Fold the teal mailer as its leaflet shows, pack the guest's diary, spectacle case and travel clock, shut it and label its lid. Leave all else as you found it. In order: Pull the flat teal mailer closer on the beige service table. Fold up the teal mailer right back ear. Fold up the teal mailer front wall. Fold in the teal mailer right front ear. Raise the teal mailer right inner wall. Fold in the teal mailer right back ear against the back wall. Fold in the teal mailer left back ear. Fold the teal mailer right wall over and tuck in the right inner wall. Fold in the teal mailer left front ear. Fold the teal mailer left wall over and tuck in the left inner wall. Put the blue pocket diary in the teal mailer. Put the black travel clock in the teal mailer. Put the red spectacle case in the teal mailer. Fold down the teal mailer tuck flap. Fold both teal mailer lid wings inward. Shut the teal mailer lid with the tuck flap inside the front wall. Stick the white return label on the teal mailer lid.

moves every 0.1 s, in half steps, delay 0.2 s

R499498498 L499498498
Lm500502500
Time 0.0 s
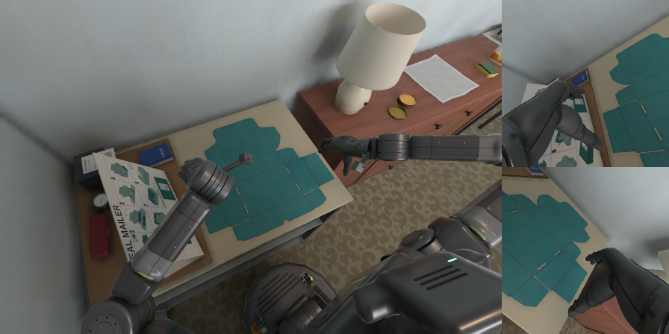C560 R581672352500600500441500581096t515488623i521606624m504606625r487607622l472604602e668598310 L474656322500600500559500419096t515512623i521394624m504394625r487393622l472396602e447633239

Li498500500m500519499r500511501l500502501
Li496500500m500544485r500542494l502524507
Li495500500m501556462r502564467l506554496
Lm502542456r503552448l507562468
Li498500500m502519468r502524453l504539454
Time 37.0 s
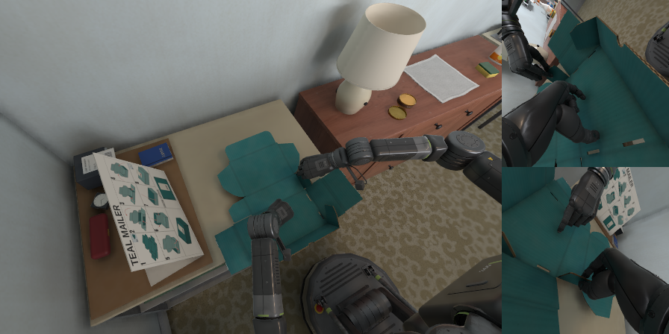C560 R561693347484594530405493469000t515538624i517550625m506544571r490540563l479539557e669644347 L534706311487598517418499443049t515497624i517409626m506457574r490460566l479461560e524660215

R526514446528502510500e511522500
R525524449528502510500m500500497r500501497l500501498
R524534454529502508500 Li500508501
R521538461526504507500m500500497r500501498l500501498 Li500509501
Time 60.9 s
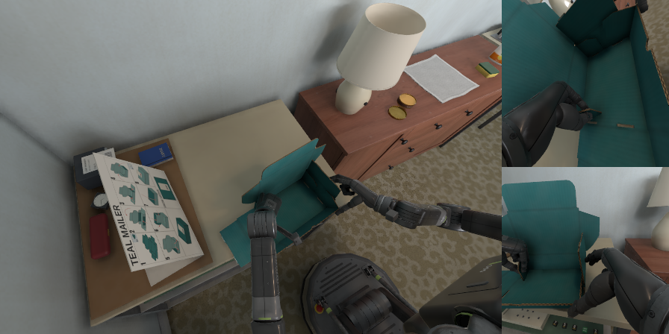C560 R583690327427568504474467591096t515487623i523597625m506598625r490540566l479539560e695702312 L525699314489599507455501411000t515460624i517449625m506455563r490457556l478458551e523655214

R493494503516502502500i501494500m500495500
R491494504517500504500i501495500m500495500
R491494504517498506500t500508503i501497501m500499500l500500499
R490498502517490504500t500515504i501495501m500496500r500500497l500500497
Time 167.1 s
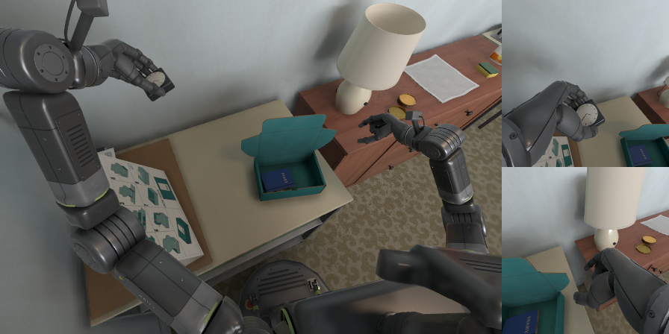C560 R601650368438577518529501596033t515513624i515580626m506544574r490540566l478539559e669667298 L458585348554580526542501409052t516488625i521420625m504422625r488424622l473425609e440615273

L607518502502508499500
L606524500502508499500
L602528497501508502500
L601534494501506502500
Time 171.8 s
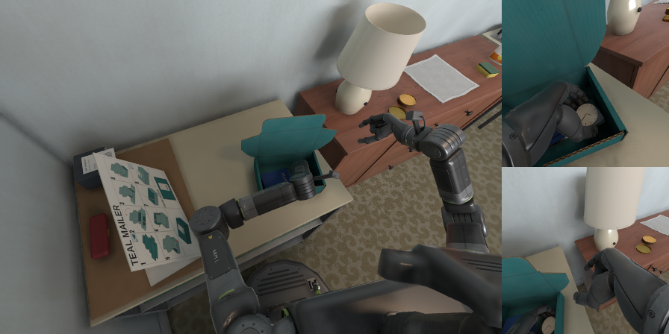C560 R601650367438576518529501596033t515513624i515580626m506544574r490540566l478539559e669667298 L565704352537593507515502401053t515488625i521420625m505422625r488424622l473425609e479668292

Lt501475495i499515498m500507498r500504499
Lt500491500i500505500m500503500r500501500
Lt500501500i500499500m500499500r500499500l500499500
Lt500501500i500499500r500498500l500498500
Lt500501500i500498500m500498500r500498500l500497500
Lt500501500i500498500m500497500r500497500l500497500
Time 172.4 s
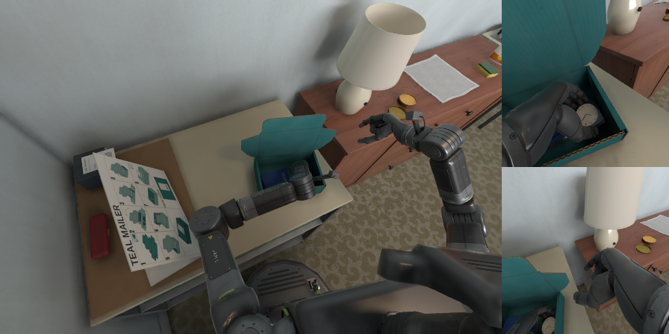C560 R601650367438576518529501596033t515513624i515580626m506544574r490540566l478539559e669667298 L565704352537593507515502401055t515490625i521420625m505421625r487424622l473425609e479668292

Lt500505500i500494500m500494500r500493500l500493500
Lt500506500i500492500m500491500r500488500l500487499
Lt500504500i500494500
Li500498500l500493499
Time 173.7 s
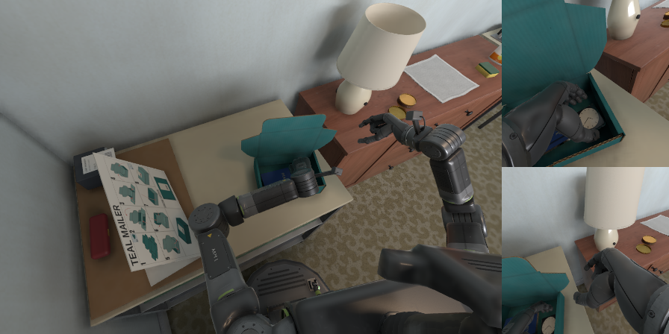C560 R601650367438576518529501596033t515513624i515580626m506544574r490540566l478539559e669667298 L566698352537593507515502401070t515496625i521411626m504411625r487410622l473409608e479666293

hold
L499472498t500502500i500498500m500498500r500498500l500498499
L499448498
L501436497
L498434494e500464517
L481420486503502501500e483458511
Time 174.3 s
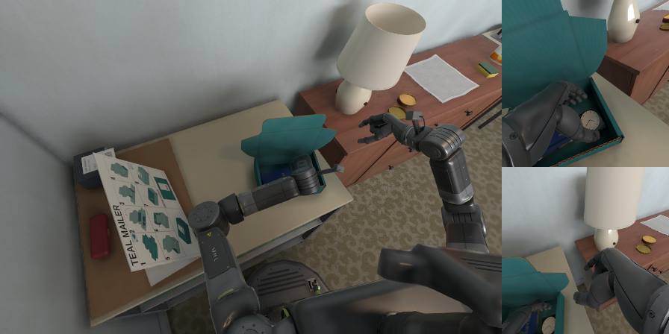C560 R601650367438576518529501596033t515513624i515580626m506544574r490540566l478539559e669667298 L565693352537593508516502401073t515497625i521409626m504409625r487409622l473409608e479664295

L464408474506504500500l499497499e465458503
L454404467506504500500e458458498
L454404467506502500500e460456497
L454402471506502500500
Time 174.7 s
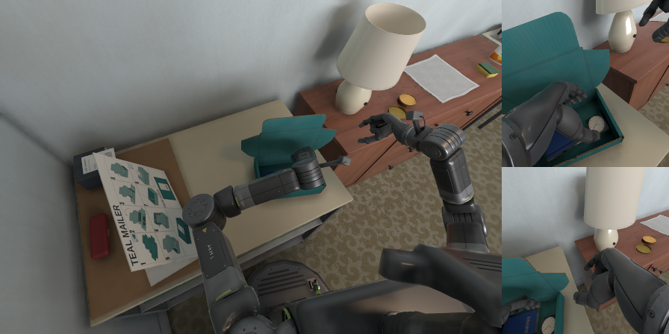C560 R601650368438576518529501596033t515513624i515580626m506544574r490540566l478539559e669667298 L562676350537592509514504401074t515498625i521409626m504409625r487408622l473409609e475656297

L453404474506502500500
L449402475506502498500
L447404476506502498500
L444404479506500500500e462448485
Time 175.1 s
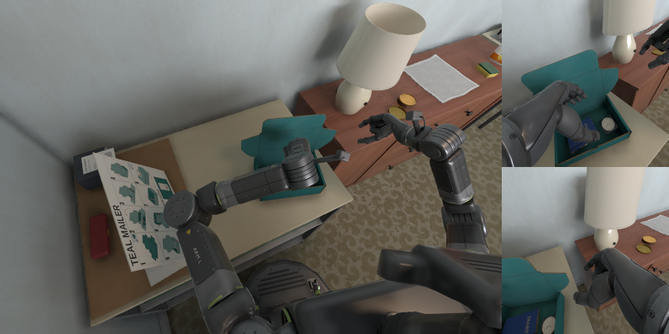C560 R601650367438576518529501596033t515513624i515580626m506544574r490540566l478539559e669667298 L552655344537592514513509401074t515498625i521409626m504409625r487408622l473407608e466646296

L442408480506500500500
L439410483504498499500
L435410488506496498500
L432414491506494498500
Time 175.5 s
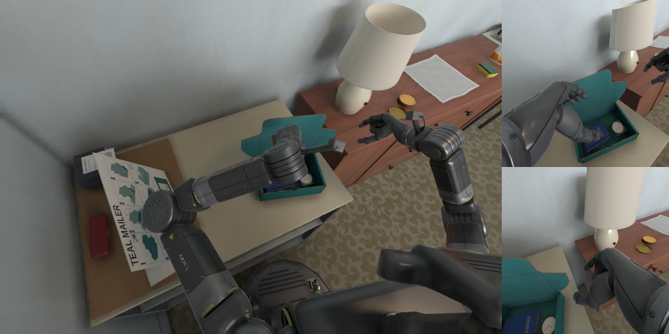C560 R601650367438576518529501596033t515513624i515580626m506544574r490540566l478539559e669667298 L540635340538591518513514402074t515498625i521409626m504409625r487408622l473407608e458636292

L427414491506492498500
L424420494503492497500
L419424498503490497500
L415430502503486497500
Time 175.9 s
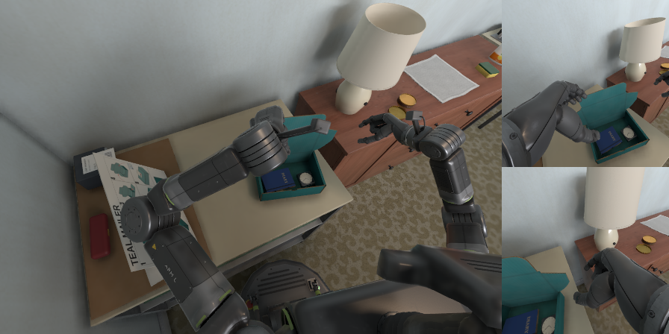C560 R601650368438576518529501596033t515513624i515580626m506544574r490540566l478539559e669667298 L525616338539589523517517403074t515498625i521409626m504409625r487408622l473407608e451627287

L411436504503484497500
L405442506502482495500
L402450507500478494500e476478467
L400458508500476494500e478478468
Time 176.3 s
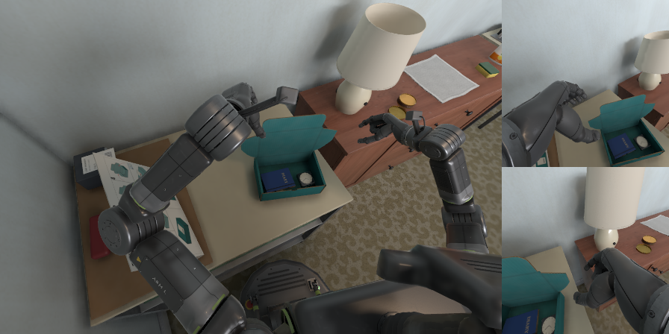C560 R601650367438576518529501596033t515513624i515580626m506544574r490540566l478539559e669667298 L507600339539588528527518405074t515498625i521409626m504409625r487408622l473407608e445621281

L398464509498474494500e478486468
L396474510498474494500
L393480508498472494500
L394488504495468493500
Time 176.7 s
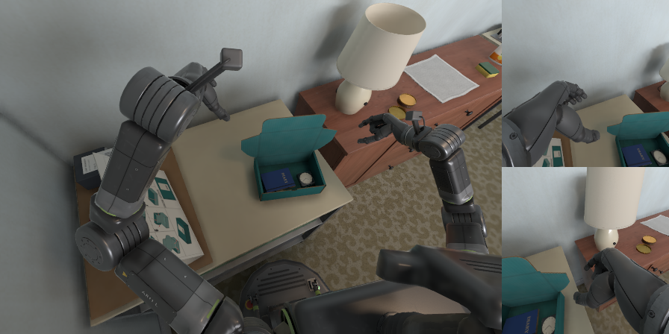C560 R601650367438576518529501596033t515513624i515580626m506544574r490540566l478539559e669667298 L485591341538586534543516411074t515498625i521409626m504409625r487408622l473407608e440617274

L393494502493468494500
L393502502493468494500
L394510500493466494500
L396516494493466494500
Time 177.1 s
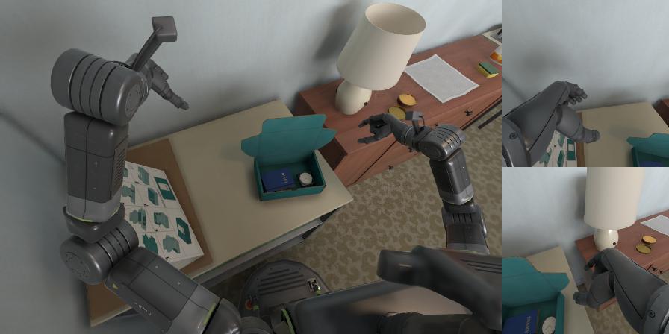C560 R601650367438576518529501596033t515513624i515580626m506544574r490540566l478539559e669667298 L461589343534586539563510423074t515498625i521409626m504409625r487408622l473407608e437615268

L399522491493466494500
R501498497 L400532487491466495500e486502476
L403538483491466495500e484504472
L407542479491466495500
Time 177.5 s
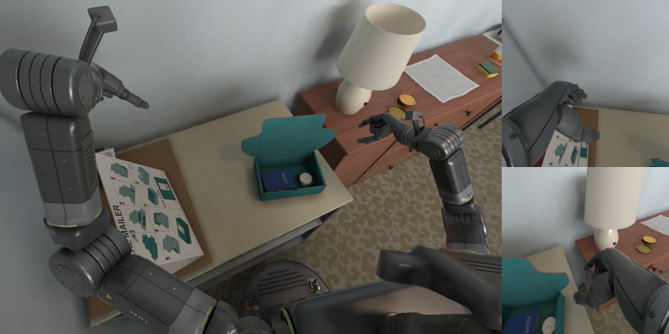C560 R601650367438576518529501596033t515513624i515580626m506544574r490540566l478539559e669667298 L438592343529586542581502441074t515498625i521409626m504409625r487408622l473407608e435616264

L412550475490468496500
L418556473490470497500
L421564469490470497500
L429568464490472497500
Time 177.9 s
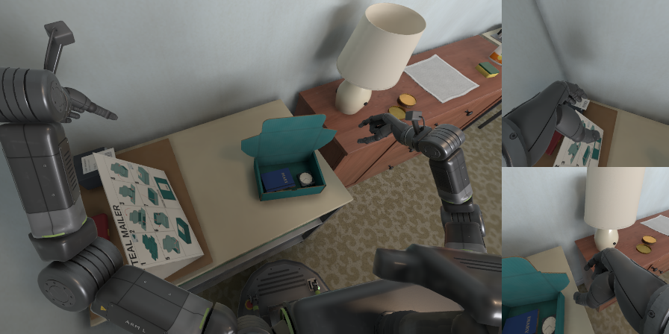C560 R601650367438576518529500596033t515513624i515580626m506544574r490540566l478539559e669668299 L417602339522588541593495463074t515498625i521409626m504409625r487408622l473407608e432618258

L435572462490474497500
L442576459491476499500
L448582456491478499500e486522445
L456584455491480499500
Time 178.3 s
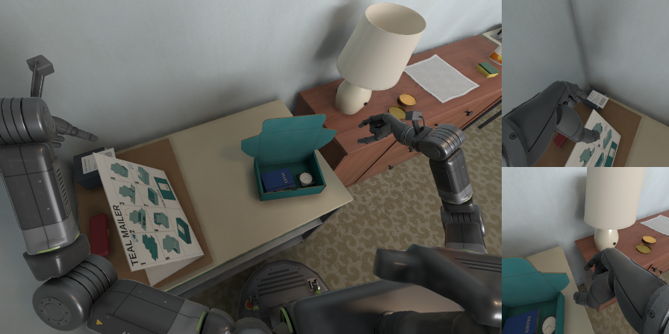C560 R601650367438577518529500596033t515513624i515580626m506544574r490540566l478539559e669668298 L400618332515591539598490484074t515498625i521409626m504409625r487408622l473407608e428624251

L460584454491482499500
L467588455491484499500
L473588455492484501500
L479590453492486501500
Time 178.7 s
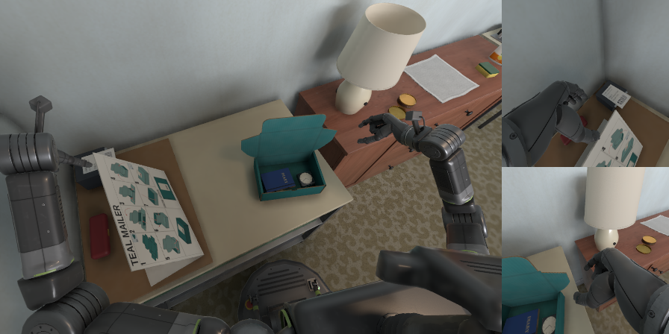C560 R601650367438577518529500596033t515513624i515580626m506544574r490540566l478539559e669667298 L389637322510593534599489500074t515498625i521409626m504409625r487408622l473407608e426629239

L482590451493488499500
L486592450493488499500
L492594449492488501500
L496592452492490501500
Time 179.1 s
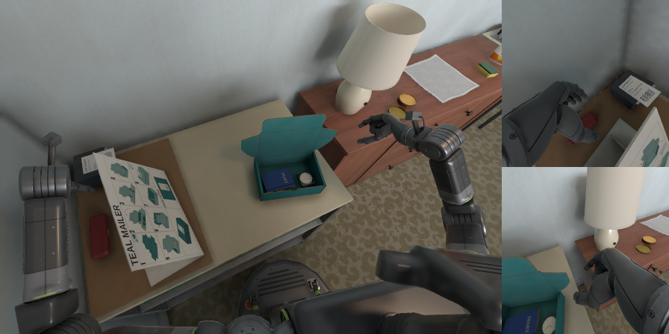C560 R600650367438577518529500596033t515513624i515580626m506544574r490540566l478539559e669667298 L383658312507595530599489511074t515498625i521409626m504409625r487408622l473407608e425631226

L500594452494492500500
L502594452494492500500
L504588455494494500500
L504554473
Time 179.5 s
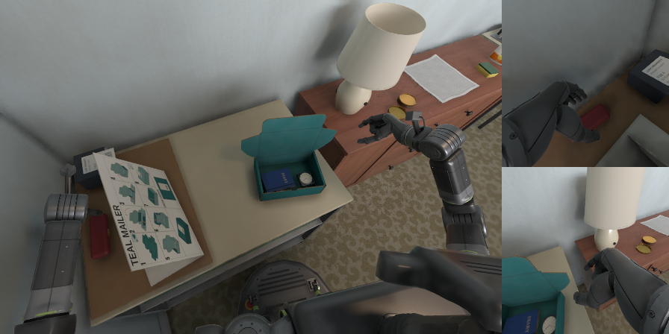C560 R601650367438577518529500596033t515513624i515580626m506544574r490540566l478539559e669667298 L382679301504597525598490519074t515498625i521409626m504409625r487408622l473407608e426629217

L504516490
hold
hold
L501496502
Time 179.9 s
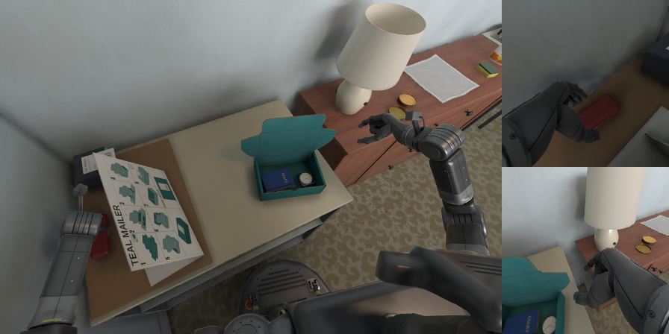C560 R600650367438577518529500596033t515513624i515580626m506544574r490540566l478539559e669667298 L382692295504597523597491522074t515498625i521409626m504409625r487408622l473407608e426627214

hold
L501514502
L501546504498500501500
L501558504
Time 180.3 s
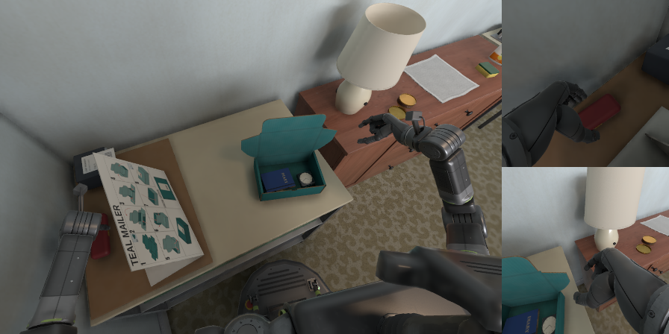C560 R601650367438577518529500596033t515513624i515580626m506544574r490540566l478539559e669667298 L382692295504597523597491522074t515498625i521409626m504409625r487408622l473407608e426627214

L501544504
L502522499
L504508499
hold
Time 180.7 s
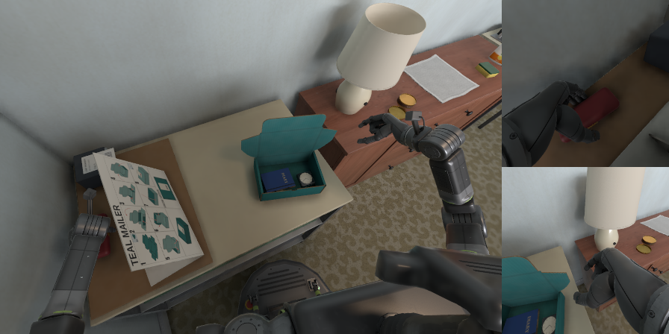C560 R600650367438577518529500596033t515513624i515580626m506544574r490540566l478539559e669667298 L382702295504598522597491522074t515498625i521409626m504409625r487408622l473407608e426631217

hold
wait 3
L505498502
hold
hold
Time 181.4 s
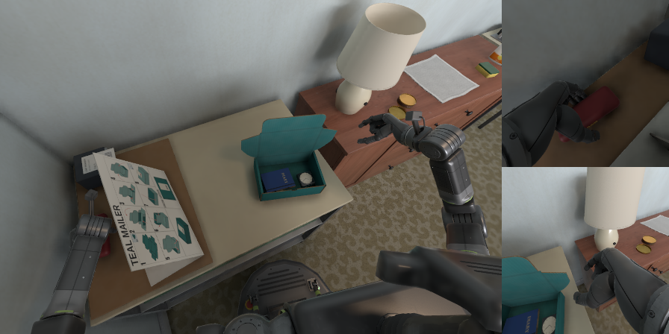C560 R601650367438577518529500596033t515513624i515580626m506544574r490540566l478539559e669667298 L382703295503598522597492522074t515498625i521409626m504409625r487408622l473407608e426631217

Lm501501500
hold
Lt500499500i500502500m500502500r500502500l500502501
Lt500497500i500504500m500505500r500505500l500505501
Li500504500
Lt500497500i500504500m500505500r500505500l500505500
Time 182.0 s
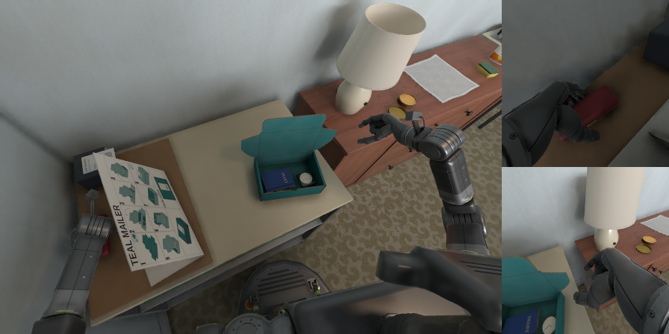C560 R601650367438577518529500596033t515513624i515580626m506544574r490540566l478539559e669667298 L382703296503598522597492522073t515497625i521410626m504409625r487409622l473408608e426631217

Lt500497500i500504500m500505500r500505500l500505500
Lt500497500i500505500m500505500r500505500l500505500
Lt500497500i500505500m500505500r500505500l500505500
Lt500497500i500505500m500505500r500505500l500505500
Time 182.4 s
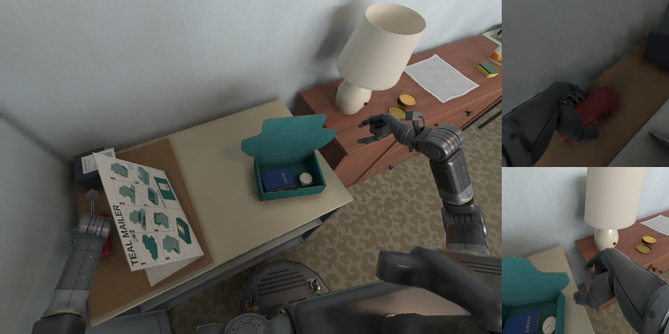C560 R600650367438577518529500596033t515513624i515580626m506544574r490540566l478539559e669667298 L382703296504598522597491522064t515494625i521414625m504415625r487416622l473416609e426631217

Lt500496500i500505500m500505500r500505500l500505500
Li500505500m500505500r500505500l500505500
Lt500496500i500505500m500505500r500505500l499505500
Li500502500m500501500l499501500
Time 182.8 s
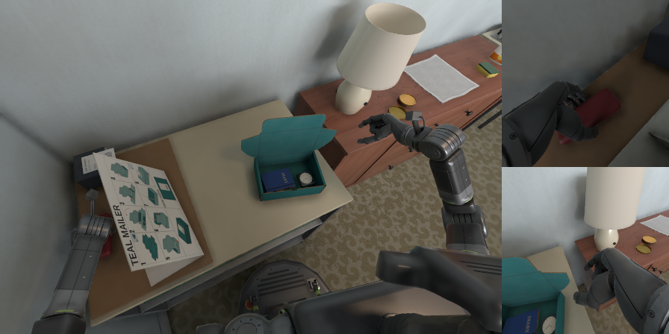C560 R600650367438577518529500596033t515513624i515580626m506544574r490540566l478539559e669667298 L382703296504598522597491522055t515490625i521420626m504421625r487422622l473422609e426631217

Lt500483498i500507499m500503499
Lt501471495i500513498m500505498
Lt502467493i500516497m500508498r500504499
Lt502467493i500519497m500511498r500505499
Lm500512498l500503500
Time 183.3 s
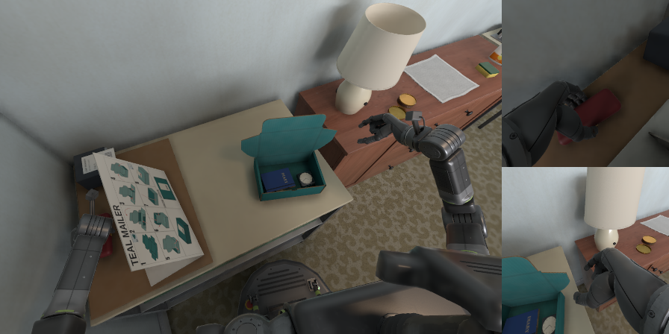C560 R601650367438577518529500596033t515513624i515580626m506544574r490540566l478539559e669667298 L382703296504598522597491522052t515488625i521421626m504422625r487424622l472424609e426631217

Li499520496
Li499519496
L502496499
L502484499
L502468499
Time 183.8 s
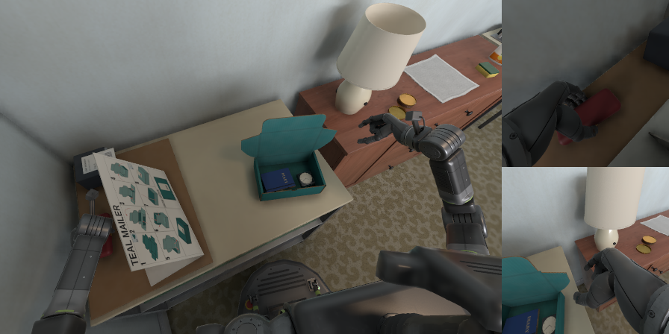C560 R601650367438577518529500596033t515513624i515580626m506544574r490540566l478539559e669667298 L382703296504598522597492522051t516488625i521422625m504423626r487425622l472427609e426631217

L501450502
L501434504500502500500
L497416520500510500500
L494404539500518500500t501466492r501505499
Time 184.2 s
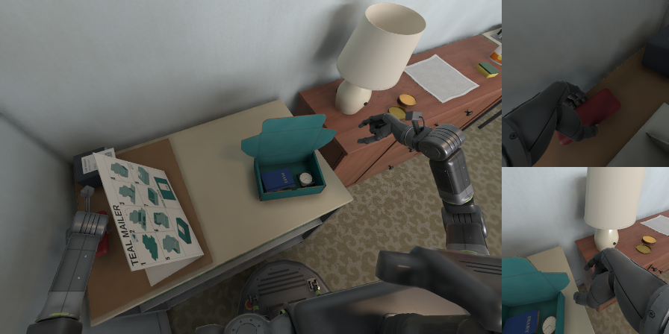C560 R600650367438577518529500596033t515513624i515580626m506544574r490540566l478539559e669667298 L382696296504598522597492522051t516488625i521422625m504423626r487425622l472427609e426629216

L492400551500522500500
L493400552500522500500
L496398553500524500500e496510553
L498398553500524500500e499504556
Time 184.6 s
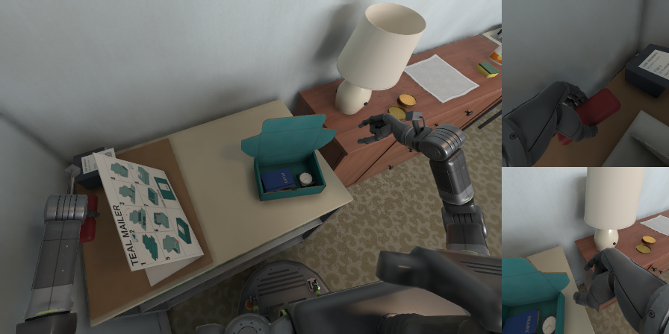C560 R600650367438577518529500596033t515513624i515580626m506544574r490540566l478539559e669667298 L381675304507598521599491509050t516488625i521422625m504423626r488425622l472427609e425630219

L502396553501522502500
L506400553501522502500
L514402555500522500500
L521404556500522500500
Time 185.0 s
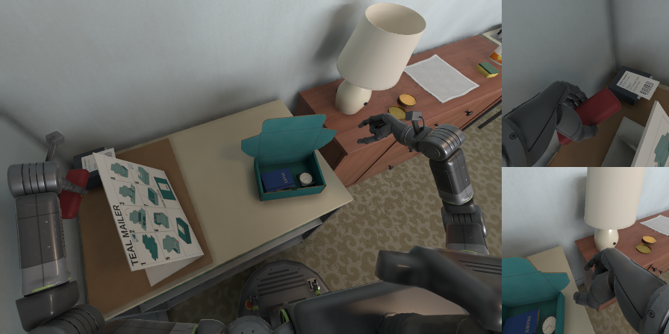C560 R600650367438577518529500596033t515513624i515580626m506544574r490540566l478539559e669667298 L380654316510598520599491492050t516488625i521422625m504423626r488425622l472427609e425631232

L528406558501522502500
L535410559501520502500t500467492
L544414560501520502500
L553420561501522502500
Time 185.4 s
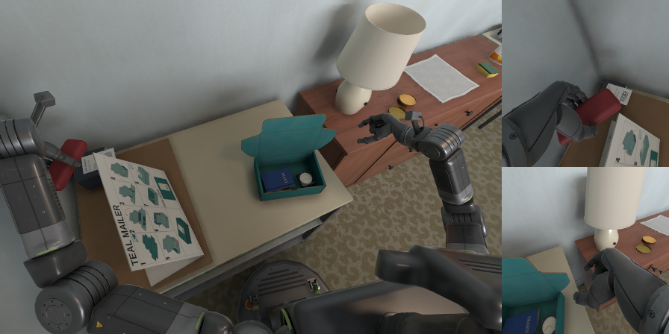C560 R600650367438577518529500596033t515513624i515580626m506544574r490540566l478539559e669667298 L385634328514597518596491475050t516488625i521422625m504423626r488425622l472427609e428627249

L562428563500522500500
L569438563500520500500e536452552
L577446564500522500500
L583454561501522502500
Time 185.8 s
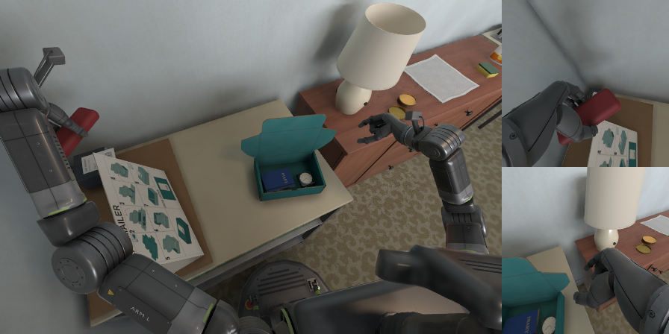C560 R600650367438577518529500596033t515513624i515580626m506544574r490540566l478539559e669667298 L397618342516597515591491460050t516488624i521422625m504423626r488425622l472427609e435617265

L589466559501522502500
L592476558502522499500
L593488555502522499500
L597498554500522500500
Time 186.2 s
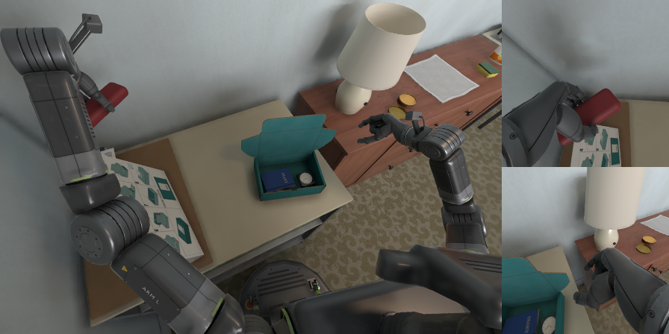C560 R601650367438577518529500596033t515513624i515580626m506544574r490540566l478539559e669667298 L415609356518598512583492445050t516488624i521422625m504423626r488425622l472427609e444609276

L600504550500522500500
L596506545500522500500
L561504527500514500500
L523500508
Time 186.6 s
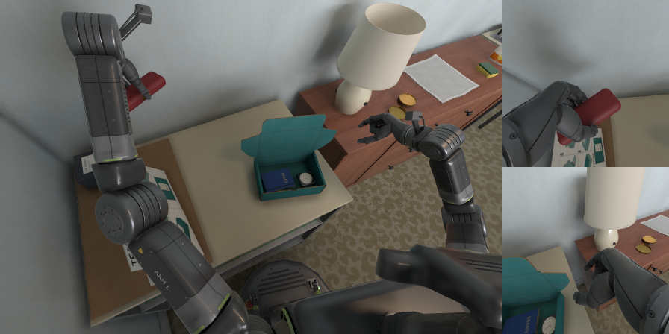C560 R601650367438577518529501596033t515513624i515580626m506544574r490540566l478539559e669667298 L436609368520598509573492432050t516488624i521422625m504423626r488425622l472427609e451609284

hold
hold
hold
hold
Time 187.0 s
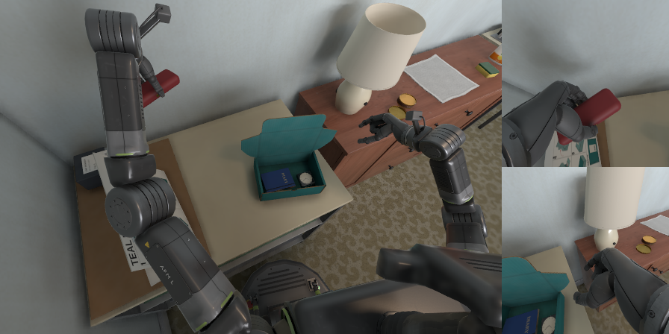C560 R601650367438576518529500596033t515513624i515580626m506544574r490540566l478539559e669667298 L442610370520598508570491429050t516488624i521422625m504423626r488425622l472427609e454609287

hold
L499496496
hold
hold
L499498496
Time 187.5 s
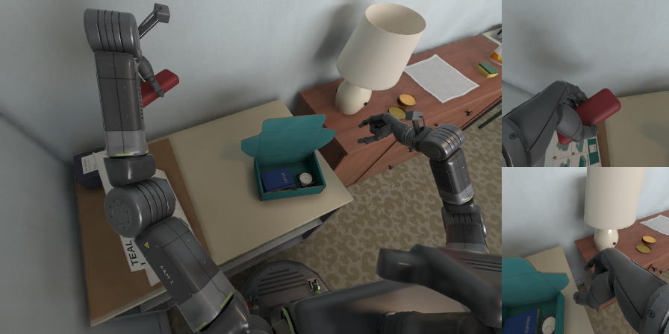C560 R601650367438576518529501596033t515513624i515580626m506544574r490540566l478539559e669667298 L441610370520598508570491429050t516488624i521422625m504423626r488425622l472427609e454609287

Lt499467493m501511497
B497498500
B488491502
B476481504
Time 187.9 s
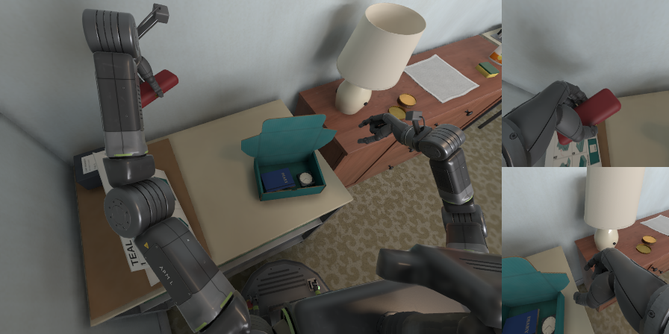C560 R601650367438577518529501596033t515513624i515580626m506544574r490540566l478539559e669667298 L441610370520598508570491429051t515488624i521422625m504423626r488425622l472427609e454609287

B466472505
B462469505
B465471505
B473478504
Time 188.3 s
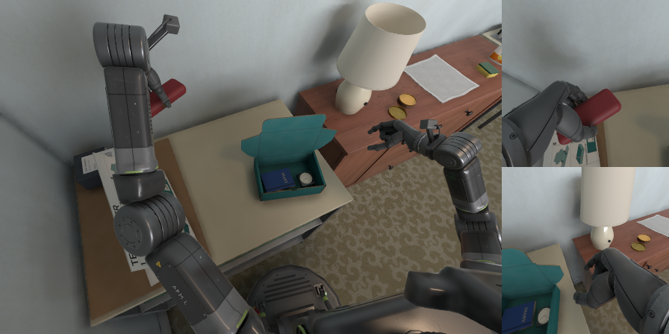C560 R610650358438577518528500596033t515513624i515580626m506544574r490540566l478539559e678667291 L450610359520598508571491430051t515488624i521422625m504423625r488425622l472427609e462609278

B485488503
hold
hold
Lt501466493i500518497
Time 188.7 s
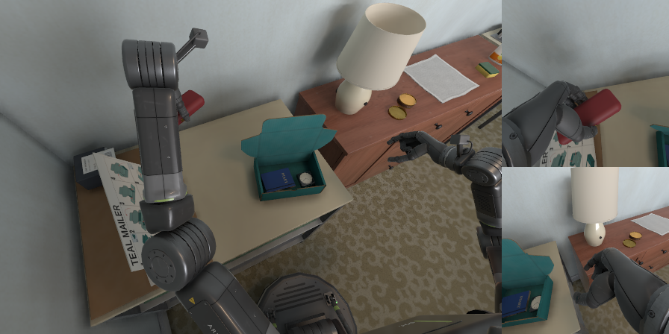C560 R620650350437576517527500596033t515513624i515580626m506544574r490540566l478539559e689667283 L461609349519598509572492431051t514488624i521422625m504423625r488425622l472427609e474609267

hold
hold
hold
hold
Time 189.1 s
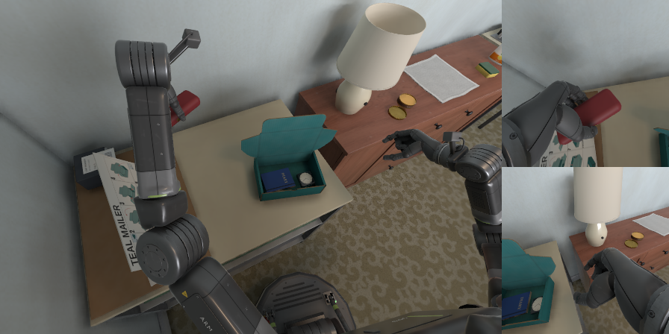C560 R618650352438577517527501596033t515513624i515580626m506544574r490540566l478539559e688667283 L458610351520598508572491431051t515488625i521422626m505423625r488425622l472427609e473609267

hold
hold
L506502498500502500500
L536528492500512500500t502466493r500504499
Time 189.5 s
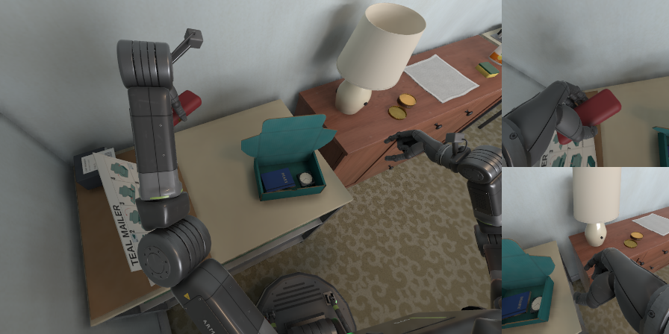C560 R618650351438577517527501596033t515513624i515580626m506544574r490540566l478539559e688667283 L459610350520598509572491431051t515489625i521422626m505423625r488425622l472427609e473609267

L565556489500524500500
L580570489500528500500
L584570488500524500500
L584570488498522501500
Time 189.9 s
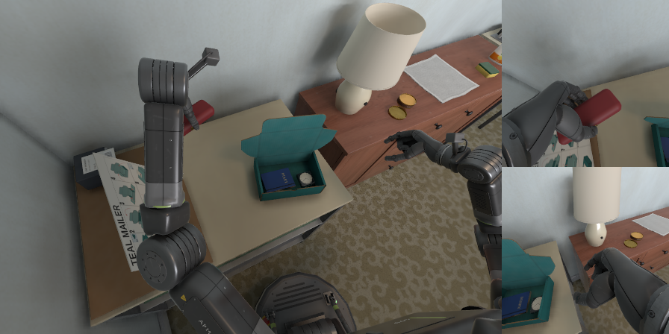C560 R618650351438576517527501596033t515513624i515580626m506544574r490540566l478539559e688667283 L468619349520598506563492423051t515488625i521422626m505423625r488425622l472427609e470617266

L585570487498522501500
L585568487500520500500e497550493
L584566488499520498500
L583566486499520498500
